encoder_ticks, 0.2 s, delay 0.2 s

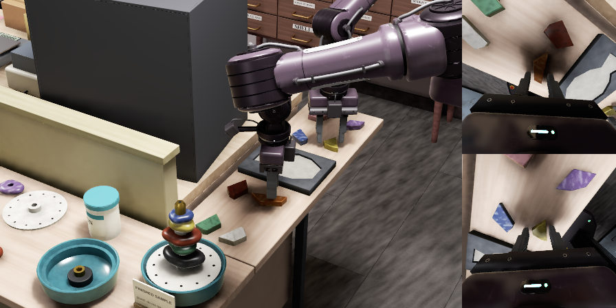R joints 81 35 -117 99 -59 -12 32, 413 -151 27, 0 0 -100, -86 -50 0, 41. L joints 76 32 -107 96 -67 -14 -5, 427 121 44, 0 0 -100, 38 -92 0, 34. Torso joints 772. Base. Camera -179 1319 1007, 43 -72 -55, -86 -50 -1
2965,2443,716,3173,1380,1906,2416,41,2914,2409,832,3135,1288,1889,1992,34,772,0,0,2048

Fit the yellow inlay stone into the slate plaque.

2953,2437,713,3159,1390,1903,2407,28,2914,2409,832,3135,1288,1889,1992,34,772,0,0,2048
